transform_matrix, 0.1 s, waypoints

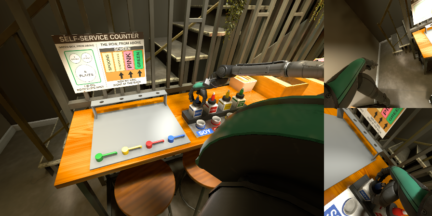R 363 -620 119, 0 -1 -100, 99 -11 0, 47, tips 15 16 125, 24 77 125, 6 78 126, -10 40 64, -22 40 58. L 325 376 537, 0 0 -100, -100 0 0, 96, tips 15 12 123, 21 -106 124, 4 -106 125, -13 -107 122, -28 -104 102. Base. Head -45 36. Camera 67 -62 523, 57 -57 -59, -71 -71 1
right matrix: 0.111 0.994 -0.004 0.363 0.994 -0.111 -0.008 -0.620 -0.009 -0.003 -1.000 0.119; gripper: 0.047; thumb: 0.015 0.016 0.125; index: 0.024 0.077 0.125; middle: 0.006 0.078 0.126; ring: -0.010 0.040 0.064; little: -0.022 0.040 0.058
left matrix: -0.002 -1.000 -0.002 0.325 -1.000 0.002 0.000 0.376 0.000 0.002 -1.000 0.537; gripper: 0.096; thumb: 0.015 0.012 0.123; index: 0.021 -0.106 0.124; middle: 0.004 -0.106 0.125; ring: -0.013 -0.107 0.122; little: -0.028 -0.104 0.102
base: 0.000 0.000 0.000
head: -0.785 0.627

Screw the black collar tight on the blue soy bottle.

right matrix: -0.365 0.931 -0.004 0.364 0.931 0.365 -0.008 -0.619 -0.006 -0.007 -1.000 0.118; gripper: 0.044; thumb: 0.015 0.019 0.125; index: 0.024 0.075 0.125; middle: 0.006 0.075 0.126; ring: -0.010 0.040 0.066; little: -0.021 0.039 0.059
left matrix: 0.000 -1.000 0.000 0.326 -1.000 0.000 0.000 0.375 0.000 0.000 -1.000 0.537
head: -0.781 0.625
